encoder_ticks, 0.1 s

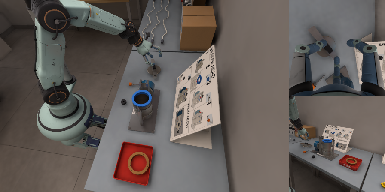R joints -40 14 108 -51 29 131, 470 301 102, 54 8 -84, 53 -80 27, 59, tips 0 -38 146, 33 19 146, -32 19 147. Torso joints 181. Camera 506 -439 731, -11 58 -81, 99 6 -9
1599,2207,3276,1467,2377,3533,59,0,-38,146,33,19,146,-32,19,147,181

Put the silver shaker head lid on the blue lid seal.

1600,2209,3278,1464,2374,3537,60,0,-38,147,32,19,147,-32,18,147,181
